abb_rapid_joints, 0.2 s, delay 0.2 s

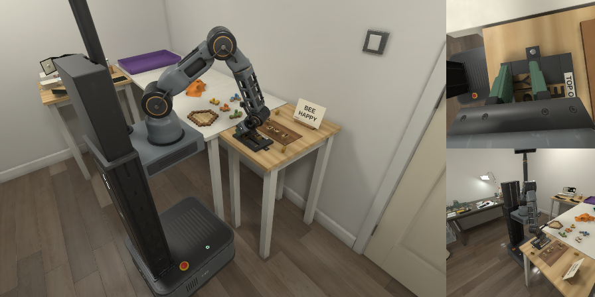R joints 33 48 113 48 54 21, 410 -95 37, 7 67 -74, 100 -10 1, 29. Torso joints 513. Base. Camera -315 -841 702, 51 63 -59, 75 -66 -5
MoveAbsJ [33.3,47.8,112.6,48.0,53.8,21.1], vmax, fine, tool0;
g_MoveTo 28.7;
Set_torso [512.9];
Set_base [0.0,0.0,0.0];

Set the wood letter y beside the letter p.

MoveAbsJ [33.0,47.8,112.6,47.9,53.3,21.5], vmax, fine, tool0;
g_MoveTo 43.7;
Set_base [0.1,0.0,0.0];
